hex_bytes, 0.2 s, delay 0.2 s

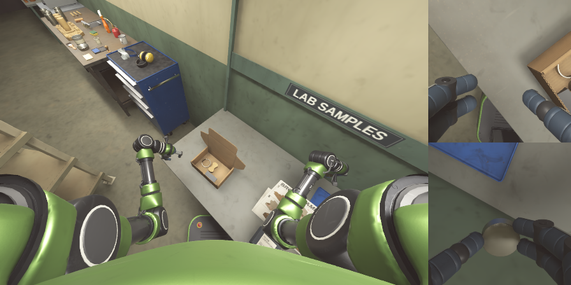R 622 744 263, 40 91 8, -88 37 29, 29, tips 0 -24 145, 12 21 146, -12 24 146. L -245 788 388, 8 99 15, 99 -9 8, 44, tips 0 31 146, 12 -30 146, -12 -30 147. Base. Head 0 58. Camera 974, 0 85 53, 100 0 0

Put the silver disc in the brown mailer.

806A2E6F37937A37A2E32800800800800800800800800800800800800800800800A69800800800800800800800800800800800800800800
